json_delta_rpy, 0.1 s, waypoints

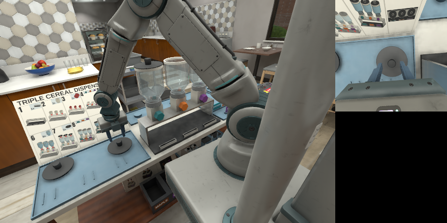R 461 320 71, 20 3 -98, 8 -100 -1, 49. Base. Camera -144 337 502, 78 -37 -50, -46 -88 -7

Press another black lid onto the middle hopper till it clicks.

{"arm": {"position": {"x": -0.1, "y": -0.7, "z": -4.8}, "rotation": {"roll": 0.0, "pitch": -0.3, "yaw": 0.0}}, "base": {"forward": 0.3, "left": 0.0, "turn_left": 0.0}}
